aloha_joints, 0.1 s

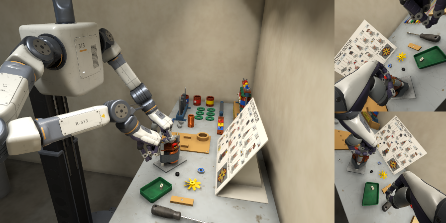R joints 34 64 -57 127 43 -57 32, 441 -202 178, -2 -1 -100, 86 50 -2, 0, tips 13 38 123, 19 48 125, 7 44 68, -10 41 61, -21 40 55. L joints 28 16 -62 114 2 -91 50, 439 -12 135, 1 6 -100, -97 25 1, 0, tips 17 -36 106, 19 -56 107, 7 -44 65, -9 -40 58, -21 -40 53. Torso joints 904. Base. Camera 668 -846 644, -22 89 -39, 97 24 -1
[0.484, 0.283, -1.086, 1.994, 0.039, -1.585, 0.870, 0.00, 0.017, -0.036, 0.106, 0.019, -0.056, 0.107, 0.007, -0.044, 0.065, -0.009, -0.040, 0.058, -0.021, -0.040, 0.053, 0.597, 1.112, -0.989, 2.217, 0.756, -0.995, 0.558, 0.00, 0.013, 0.038, 0.123, 0.019, 0.048, 0.125, 0.007, 0.044, 0.068, -0.010, 0.041, 0.061, -0.021, 0.040, 0.055, 0.904, 0.000, 0.000, 0.000]

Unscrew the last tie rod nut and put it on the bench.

[0.463, 0.167, -1.096, 1.928, -0.140, -1.804, 1.125, 0.00, 0.018, -0.041, 0.103, 0.020, -0.050, 0.104, 0.007, -0.044, 0.063, -0.009, -0.041, 0.057, -0.021, -0.041, 0.052, 0.598, 1.111, -0.989, 2.215, 0.756, -0.995, 0.557, 0.00, 0.014, 0.042, 0.122, 0.019, 0.051, 0.125, 0.007, 0.044, 0.068, -0.010, 0.041, 0.061, -0.021, 0.040, 0.055, 0.904, 0.000, 0.000, 0.000]
